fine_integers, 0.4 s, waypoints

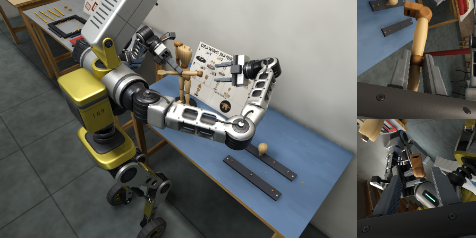R 396 -217 391, -29 87 -41, -50 -50 -71, 45. L 304 -91 378, 16 -86 -49, -51 -50 70, 19. Base. Camera -257 -738 979, 45 53 -72, 75 -66 -1
39643,-21658,39141,-20156,3662,6460,4529,30409,-9057,37841,20708,-4689,4967,1930,0,0,0

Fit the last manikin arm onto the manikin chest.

37580,-15867,36564,-20084,3611,6461,4529,30423,-9084,37817,20696,-4700,4973,0,-7,0,0
